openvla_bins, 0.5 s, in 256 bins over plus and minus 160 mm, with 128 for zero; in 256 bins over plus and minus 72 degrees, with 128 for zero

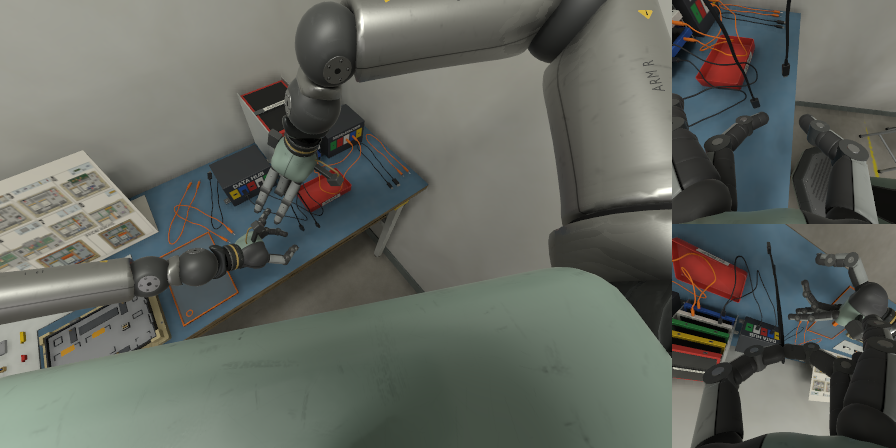R -107 -91 542, -32 32 89, -40 81 -43, 0, tips 0 -8 130, 23 88 140, 0 6 132, -23 88 140. L -134 48 668, 65 -17 74, 61 69 -37, 34, tips 0 27 145, 23 -102 129, 0 -25 146, -23 -103 129. Base. Camera 757, 0 -48 -88

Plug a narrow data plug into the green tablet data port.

128 128 128 128 128 128 0 128 128 128 128 128 128 128 128 128 128 128 128 128 128 128 128 128 128 69 128 128 128 128 128 128 128 128 128 128 128 128 128 128 128
